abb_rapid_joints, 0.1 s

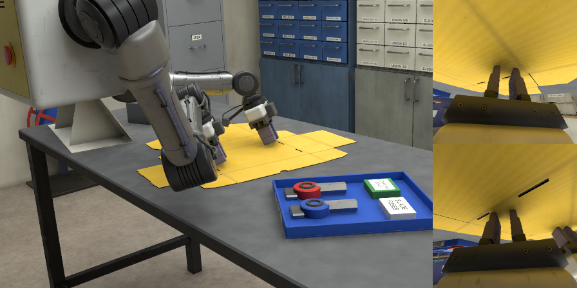R joints 24 -10 -54 84 -9 -107 89, 442 84 21, 30 -23 -93, 62 79 1, 21. L joints 50 19 -56 63 57 -66 -22, 654 121 21, 23 -30 -93, 80 60 0, 20. Torso joints 381. Base. Camera -385 -1095 484, 55 79 -28, 81 -59 -7
T_ROB_R: MoveAbsJ [24.4,-10.4,-53.7,84.4,-8.9,-107.1,88.9], vmax, fine, tool0;
T_ROB_R: g_MoveTo 20.9;
T_ROB_L: MoveAbsJ [49.9,18.9,-56.1,62.5,57.0,-66.1,-22.0], vmax, fine, tool0;
T_ROB_L: g_MoveTo 20.3;
Set_torso [381.2];
Set_base [0.0,0.0,0.0];

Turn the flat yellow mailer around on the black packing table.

T_ROB_R: MoveAbsJ [24.0,-10.8,-56.3,84.2,-7.7,-109.4,95.8], vmax, fine, tool0;
T_ROB_R: g_MoveTo 21.0;
T_ROB_L: MoveAbsJ [48.5,19.8,-56.9,66.0,57.7,-66.7,-24.2], vmax, fine, tool0;
Set_torso [380.1];
